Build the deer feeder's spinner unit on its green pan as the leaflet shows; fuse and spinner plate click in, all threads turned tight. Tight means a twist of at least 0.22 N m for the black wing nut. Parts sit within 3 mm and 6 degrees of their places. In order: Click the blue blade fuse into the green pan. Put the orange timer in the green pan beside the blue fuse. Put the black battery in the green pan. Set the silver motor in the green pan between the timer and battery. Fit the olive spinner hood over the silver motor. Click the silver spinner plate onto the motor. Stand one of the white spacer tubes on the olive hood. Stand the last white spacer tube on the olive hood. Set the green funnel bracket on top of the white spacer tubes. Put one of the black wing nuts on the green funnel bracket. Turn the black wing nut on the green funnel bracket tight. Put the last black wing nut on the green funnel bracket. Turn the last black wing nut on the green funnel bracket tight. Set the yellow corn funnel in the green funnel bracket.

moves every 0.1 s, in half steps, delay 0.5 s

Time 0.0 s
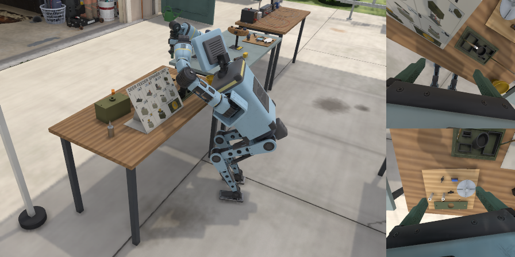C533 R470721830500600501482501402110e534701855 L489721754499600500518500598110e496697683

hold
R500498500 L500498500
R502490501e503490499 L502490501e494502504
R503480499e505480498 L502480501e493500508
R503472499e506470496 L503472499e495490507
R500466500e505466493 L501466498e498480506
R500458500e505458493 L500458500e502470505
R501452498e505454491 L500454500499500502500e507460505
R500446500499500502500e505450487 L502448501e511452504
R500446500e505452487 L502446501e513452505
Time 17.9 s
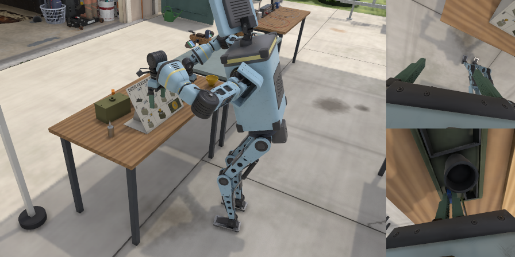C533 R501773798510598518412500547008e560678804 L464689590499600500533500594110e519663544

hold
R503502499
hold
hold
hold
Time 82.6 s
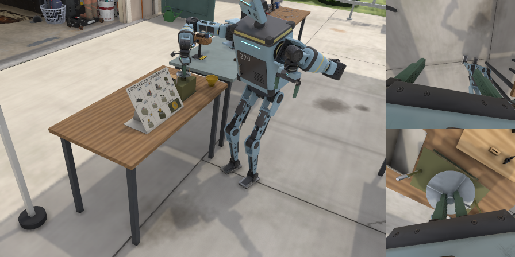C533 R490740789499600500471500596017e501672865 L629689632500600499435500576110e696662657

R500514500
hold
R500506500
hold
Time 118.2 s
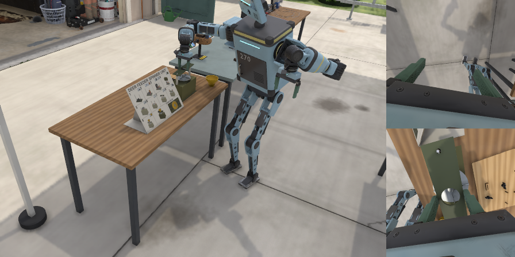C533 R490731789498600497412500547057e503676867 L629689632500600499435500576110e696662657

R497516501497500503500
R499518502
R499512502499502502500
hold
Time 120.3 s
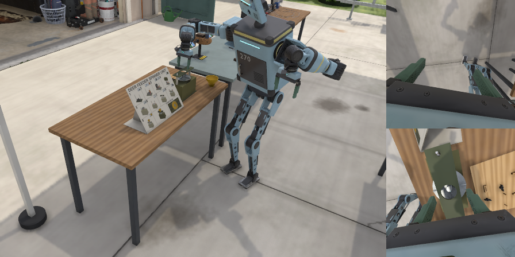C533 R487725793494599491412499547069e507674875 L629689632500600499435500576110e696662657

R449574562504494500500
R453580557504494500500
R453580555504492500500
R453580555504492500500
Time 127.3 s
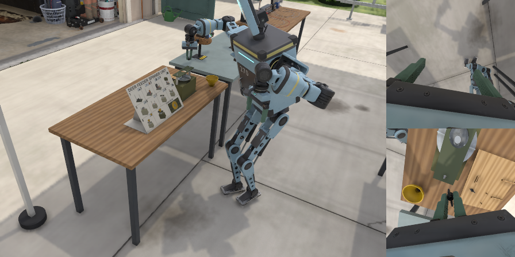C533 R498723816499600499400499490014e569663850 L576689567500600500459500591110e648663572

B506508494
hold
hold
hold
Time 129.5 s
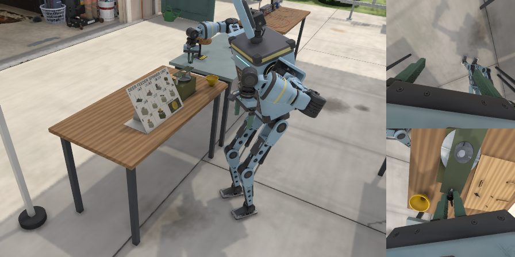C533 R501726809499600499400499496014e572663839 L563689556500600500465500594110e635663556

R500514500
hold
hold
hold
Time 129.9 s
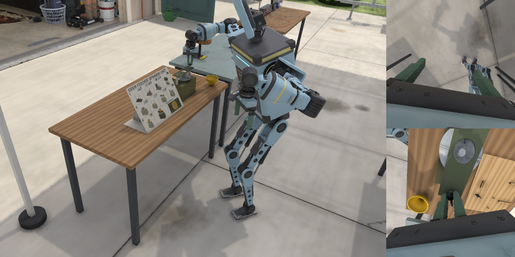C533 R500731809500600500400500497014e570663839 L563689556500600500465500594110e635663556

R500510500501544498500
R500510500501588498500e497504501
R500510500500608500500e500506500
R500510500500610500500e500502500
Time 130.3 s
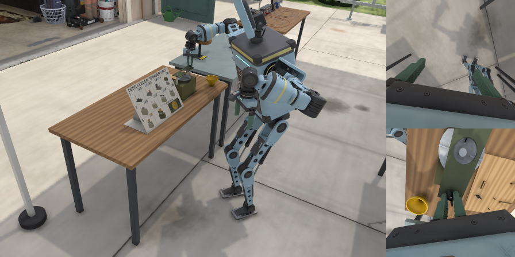C533 R500732809500600500400500497014e570663839 L563689556500600500465500594110e635663556

R500508500500610500500e498500499
R499508502500610500500
R499508502500610500500
R499508502500610500500e500502500
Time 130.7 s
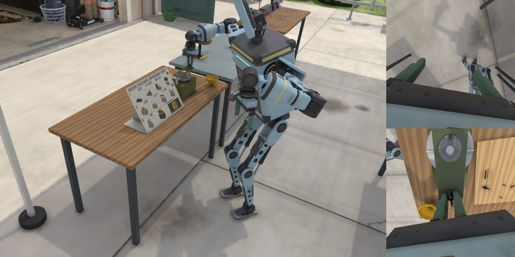C533 R500732809500600500411500546014e570663839 L563689556500600500465500594110e635663556

R499508502500610500500e500506500
R499508502500610500500e498504499
R499508502500610500500e498500499
R499508502500610500500e498500499
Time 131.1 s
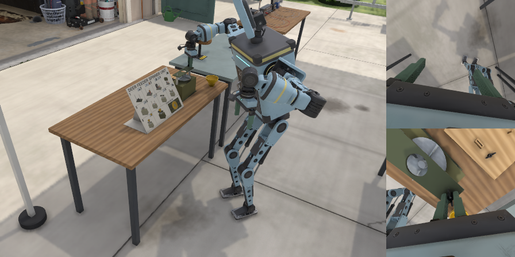C533 R501732809500600500471500596014e570662839 L563689556500600500465500594110e635663556

R499508502500610500500e498498499
R499508502500610500500e498498499
R499508502500610500500e498498499
R499508502500610500500e498500499
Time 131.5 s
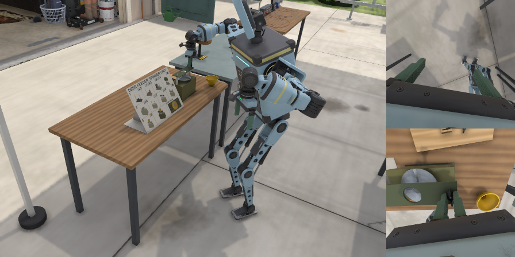C533 R501732809500600500549500587014e570663839 L563689556500600500465500594110e635663556

R499508502500610500500e498500499
R501508503501610498500e497502501
R501508503501610498500e499502502
R501508503500604500500
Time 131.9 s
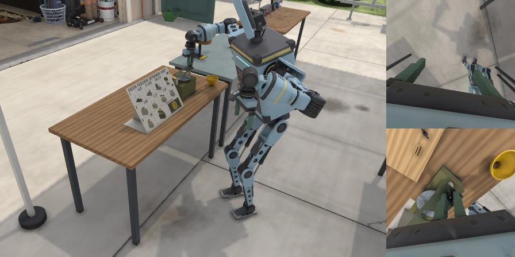C533 R500733809500600500593500536014e570663839 L563689556500600500465500594110e635663556

R501508503501566498500
R501508503501526498500
hold
hold
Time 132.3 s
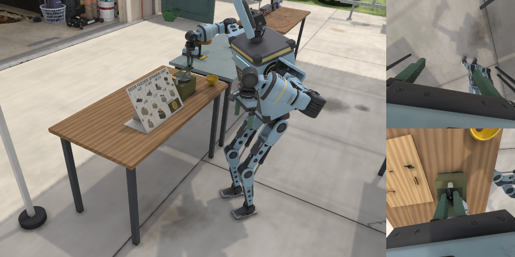C533 R500733809500600500591500458014e570663839 L563689556500600500465500594110e635663556

R501508503500498500530
R501508503500486500500
R499504502500450500500
R500498500500412500500e500504500
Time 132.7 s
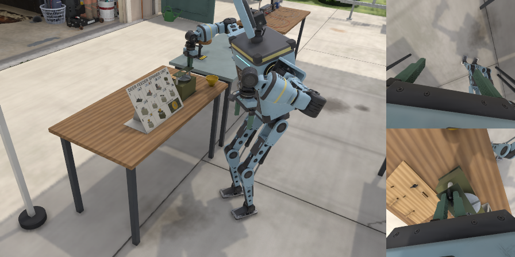C533 R500733809500600500567500426014e570662839 L563689556500600500465500594110e635662556

R501498498500392500500
R501498498500388500500
R500500500500388500500e500502500
R500500500500388500500
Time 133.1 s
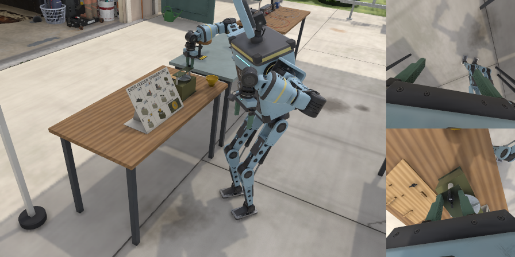C533 R500734809500600500578500438044e570662839 L563689556500600499465500594110e635662556

R500500500500390500500
R500498500500388500500e502502501
R500500500500388500500
R500500500500388500500
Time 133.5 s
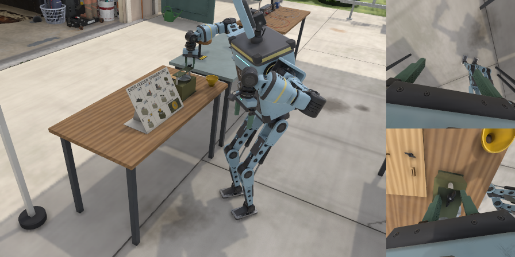C533 R500733809500600500599500514044e570663839 L563689556500600500465500594110e635663556

R500500500500388500500e502502501
R500500500500390500500
R500500500500390500500
R500498500500388500500
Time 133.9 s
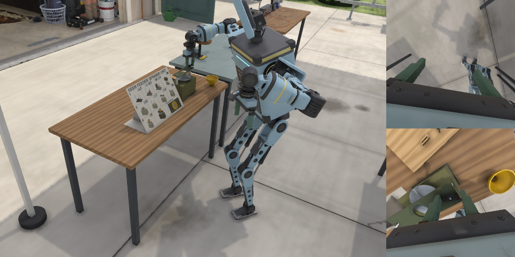C533 R500733809500600500557500582044e570663839 L563689556500600500465500594110e635663556

R500500500498388499500e502504501
R500500500498388499500
R500500500500388500500
R500498500500390500500e502502501
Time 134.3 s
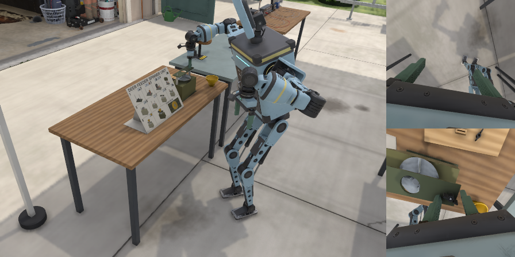C533 R500733809500600500489500599044e570663839 L563689556500600500465500594110e635663556

R500500500500388500500
R500500500500388500500
R500500500500390500500e500500500
R500500500500390500500
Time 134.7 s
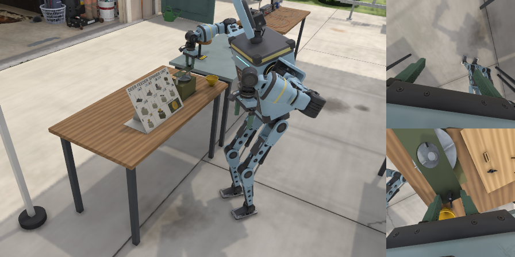C533 R500733809500600500419500559044e570663839 L563689556500600500465500594110e635663556

R500500500500388500500
R502498501500388500500e500504500
R500498500500388500500
R500500500500390500500
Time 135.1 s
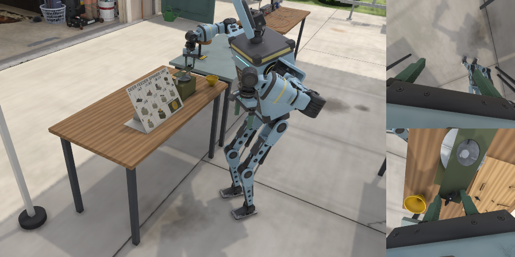C533 R500733809500600500404500471044e570663839 L563689556500600500465500594110e635663556

R500500500501390498500e497502501
R500500500500394500460
R500500500500426500460
R502502501501464498460
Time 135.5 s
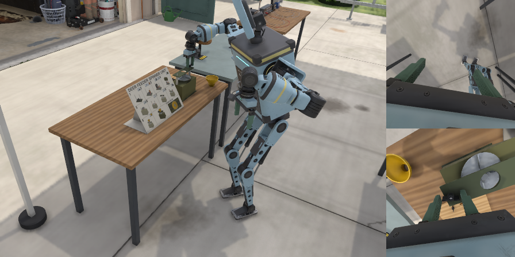C533 R500732809500600500456500410044e570663839 L563689556500600499465500594110e635663556

R500498500500488500472
hold
hold
hold
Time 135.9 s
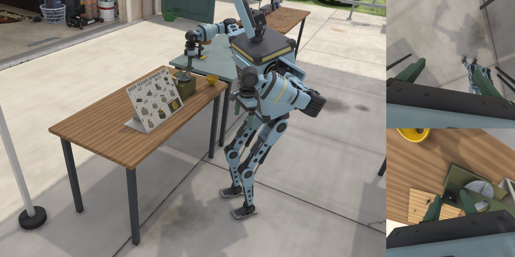C533 R500733809500600500525500403028e570663839 L563689556500600500465500594110e635662556

hold
R498500499500546500500
R498500499500594500500e500504500
R498500499500612500500
R500500500500612500500
R499500502500614500500e502502501
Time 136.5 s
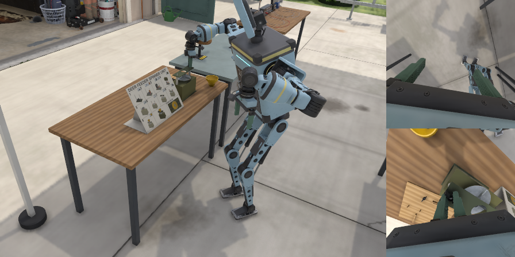C533 R500733809500600500531500405013e570663839 L563689556500600500465500594110e635662556

R499500502500614500500
R499500502502614501500
R499500502502614501500e500500500
R499500502500614500500
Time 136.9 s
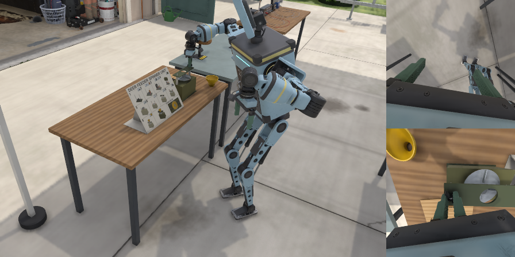C533 R500733809500600500468500405013e570663839 L563689556500600500465500594110e635663556

R499500502500614500500
R499500502503614499500e498500499
R499500502501614498500
R499500502500614500500
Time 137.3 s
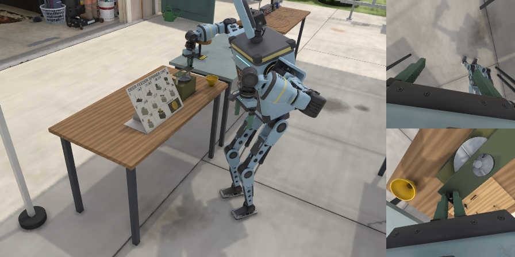C533 R500733809500600500404500471013e570663839 L563689556500600500465500594110e635662556

R501500503502614501500e500502500
R501500503501612498500
R502500501501612498500
R502500501503614499500e500500500
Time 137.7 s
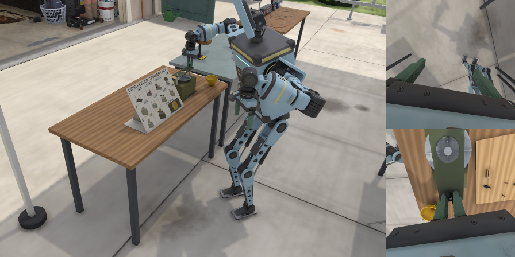C533 R500733809500600500414500551013e570663839 L563689556500600500465500594110e635663556

R502500501501614498500
R502500501501614498500
R502500501501612498500e497504501
R500500500501612498500
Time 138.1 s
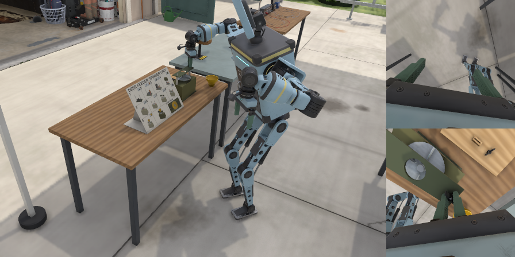C533 R500733809500600500480500598013e570662839 L563689556500600500465500594110e635663556

R500500500501614498500
R500500500501614498500
R500500500501614498500e500502500
R500500500500614500500
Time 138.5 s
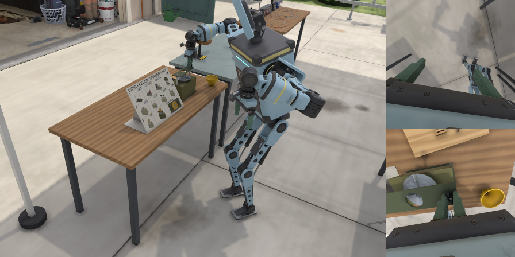C533 R500733809500600500551500586013e570662839 L563689556500600500465500594110e635663556

R500500500500612500500
R500500500500612500500e498502499
R500500500500606500500
R500500500500568500500
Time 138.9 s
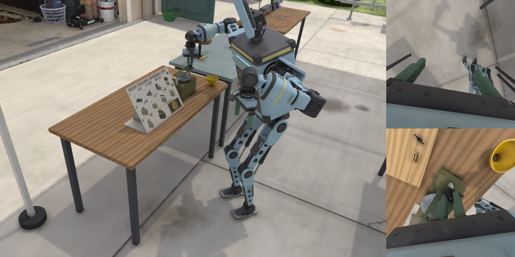C533 R500733809500600500600500509013e570662839 L563689556500600500465500594110e635663556

hold
hold
hold
R498500499500498500531
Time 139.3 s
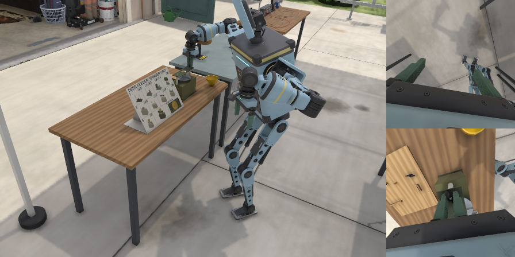C533 R500733809500600500575500434013e570662839 L563689556500600500465500594110e635663556

R498500499500486500500
R500500500500450500500
R500500500500412500500e500502500
R500500500500392500500
R500500500500388500500e500504500
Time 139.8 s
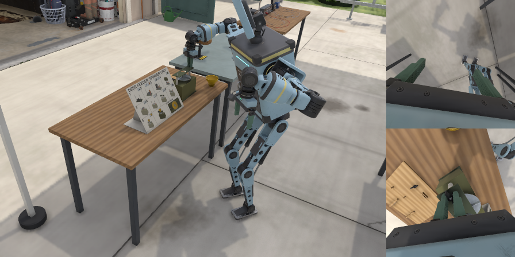C533 R500733809500600500567500426013e570662839 L563689556500600500465500594110e635663556

R500500500500388500500
R500500500500388500500
R500500500500388500500e499504502
R500500500500390500500
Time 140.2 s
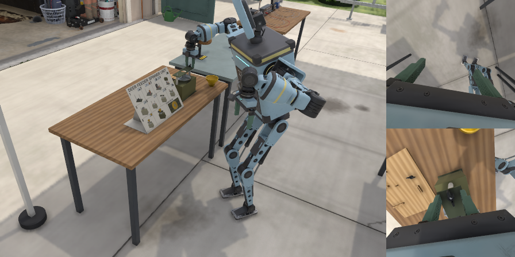C533 R500733809500600500589500454044e570662839 L563689556500600500465500594110e635663556

R500500500500388500500
R502504501501388498500e500502500
R500500500500388500500
R500498500500390500500
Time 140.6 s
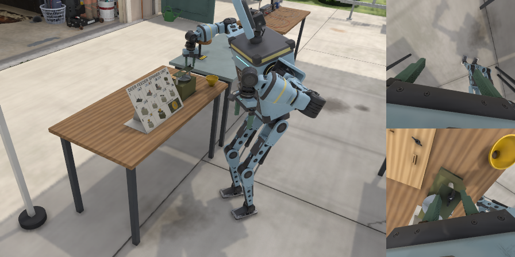C533 R500733809500600500594500534044e570662839 L563689556500600500465500594110e635663556

R500498500500390500500e502502501
R500500500498388499500
R500500500498388499500
R500500500500388500500e502502501
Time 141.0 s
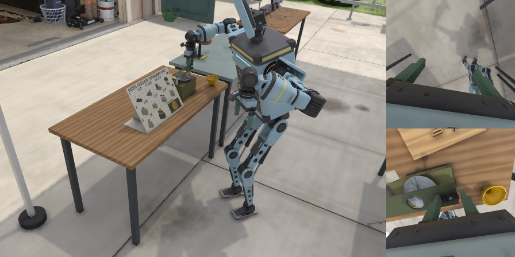C533 R500733809500600500529500596044e570663839 L563689556500600500465500594110e635663556

R500500500500388500500
R500500500500388500500
R500500500500390500500e502502501
R500500500500390500500
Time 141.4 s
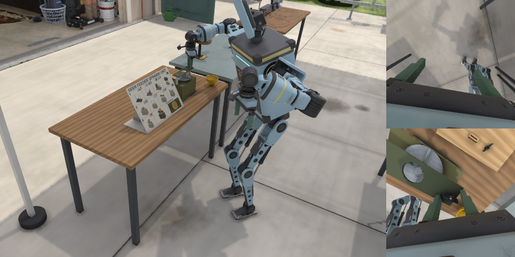C533 R500733809500600500450500586044e570663839 L563689556500600500465500594110e635663556

R500500500498388499500
R500500500498388499500
R500500500500388500500e502504501
R500500500500388500500
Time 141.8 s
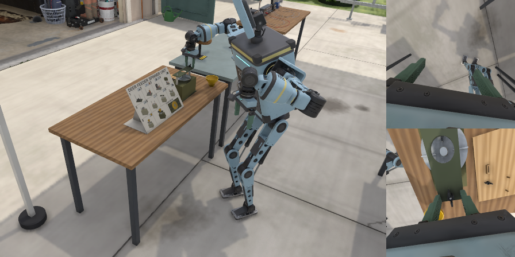C533 R500733809500600500402500522044e570663839 L563689556500600500465500594110e635663556

R500500500500388500500
R500500500500390500500e500502500
R500500500500390500500
R500500500500394500460
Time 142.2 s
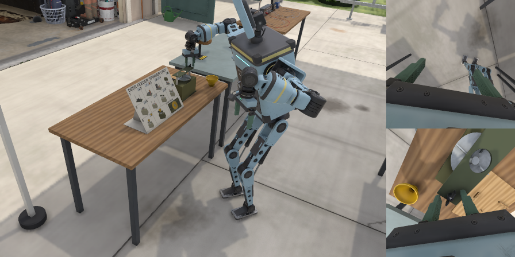C533 R500733809500600500418500443044e570663839 L563689556500600500465500594110e635663556

R500500500500428500460
R500500500500464500460
R500500500500488500470
hold
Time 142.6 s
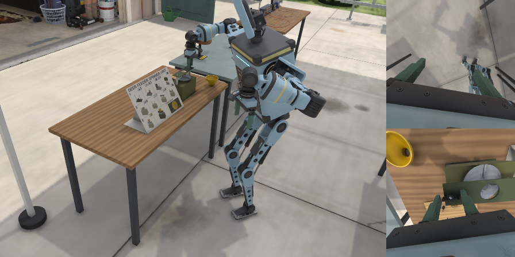C533 R500733809500600500485500401044e570663839 L563689556500600500465500594110e635663556

hold
hold
hold
R500500500500546500500e500506500
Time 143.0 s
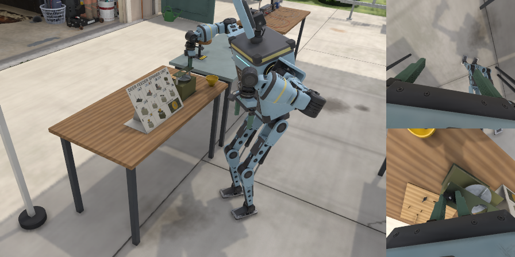C533 R500733809500600500530500405014e570663839 L563689556500600500465500594110e635663556

R500500500500592500500
R500500500500612500500
R500500500500612500500e502500501
R500502500500614500500
R500502500500614500500e500502500
R500502500500612500500
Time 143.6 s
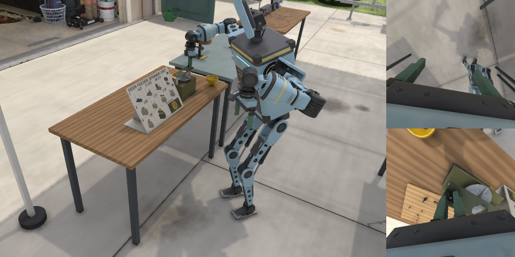C533 R500733809500600500508500400013e570663839 L563689556500600500465500594110e635663556

R500502500500612500500e500502500
R500502500500614500500
R500502500500614500500
R500502500500614500500e500502500
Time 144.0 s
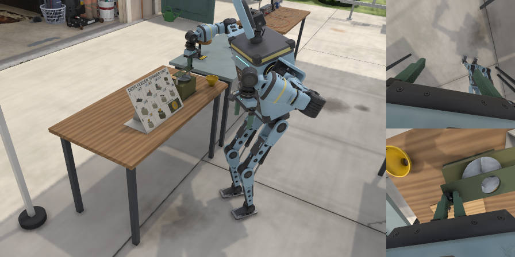C533 R500733809500600500432500427013e570663839 L563689556500600500465500594110e635663556

R500502500500612500500
R500502500500612500500
R500502500500614500500e500502500
R500502500500614500500
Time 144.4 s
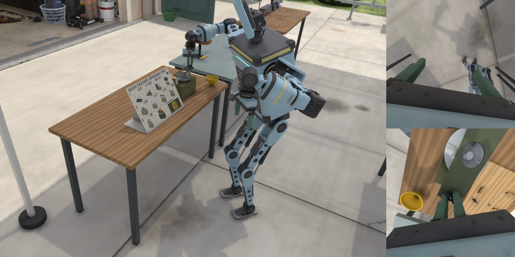C533 R500733809500600500400500491013e570663839 L563689556500600500465500594110e635663556

R500502500500612500500
R500502500500612500500e498500499
R500502500500614500500
R500502500501614498500e497504501
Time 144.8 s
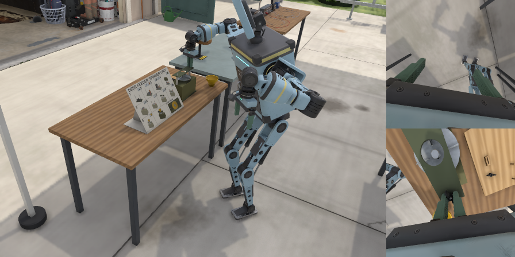C533 R500733809500600500426500568013e570662839 L563689556500600500465500594110e635663556

R500502500501614498500
R500502500501614498500
R500502500501612498500e498500499
R499502502501614498500
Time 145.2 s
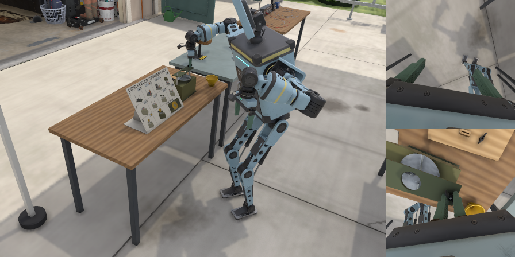C533 R500733809500600500511500599013e570662839 L563689556500600500465500594110e635663556

R499502502500614500500e500504500
R499502502501614498500
R500502500501614498500
R500502500500614500500e498500499
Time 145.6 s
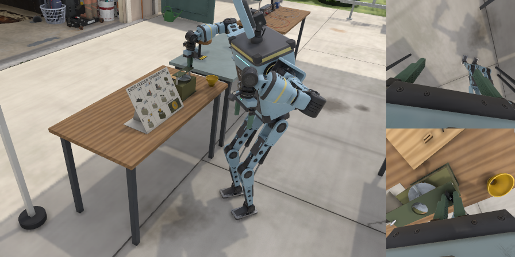C533 R500733809500600500582500558013e570662839 L563689556500600500465500594110e635663556

R500502500501606498500
R500502500501566498500
R500502500500526500500
hold
